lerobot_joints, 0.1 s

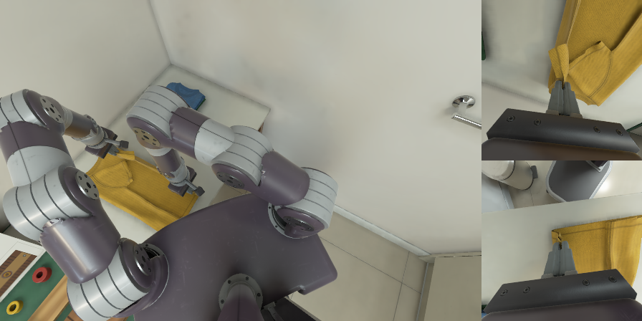R joints -45 63 2 108 -1 9 4, 315 63 58, -3 -3 -100, -67 74 0, 4. L joints 11 56 14 82 -8 16 45, 553 291 114, 21 8 -97, -73 67 -10, 4. Torso joints 818. Base. Camera 0 -21 872, 40 -16 -90, -37 -93 0
{"right_j1.pos": -44.8, "right_j2.pos": 63.1, "right_j3.pos": 2.5, "right_j4.pos": 107.7, "right_j5.pos": -1.2, "right_j6.pos": 9.2, "right_j7.pos": 3.8, "right_grip.pos": 5, "left_j1.pos": 10.7, "left_j2.pos": 55.7, "left_j3.pos": 13.7, "left_j4.pos": 81.9, "left_j5.pos": -7.8, "left_j6.pos": 16.0, "left_j7.pos": 44.6, "left_grip.pos": 5, "t1.pos": 817.7, "forward.pos": 0.0, "left.pos": 0.0, "turn_left.pos": 0.0}

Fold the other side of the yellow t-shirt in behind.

{"right_j1.pos": -46.5, "right_j2.pos": 64.1, "right_j3.pos": 2.6, "right_j4.pos": 106.7, "right_j5.pos": -0.1, "right_j6.pos": 9.0, "right_j7.pos": 4.3, "right_grip.pos": 7, "left_j1.pos": 13.3, "left_j2.pos": 56.0, "left_j3.pos": 15.4, "left_j4.pos": 82.7, "left_j5.pos": -9.3, "left_j6.pos": 13.7, "left_j7.pos": 50.2, "left_grip.pos": 7, "t1.pos": 817.7, "forward.pos": 0.0, "left.pos": 0.0, "turn_left.pos": 0.0}
